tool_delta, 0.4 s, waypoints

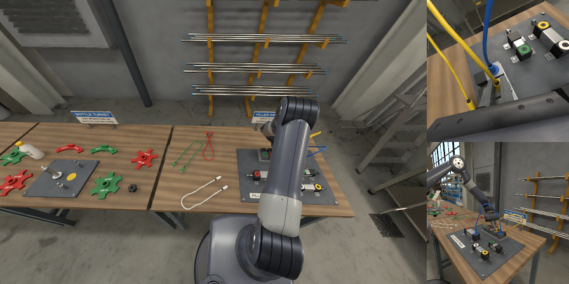R 442 689 498, 68 72 -15, -21 -1 -98, 13. Base. Head 4 50. Camera 768, 0 76 64, 100 0 0

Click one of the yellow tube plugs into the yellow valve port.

R485501516500498500487 B500500500
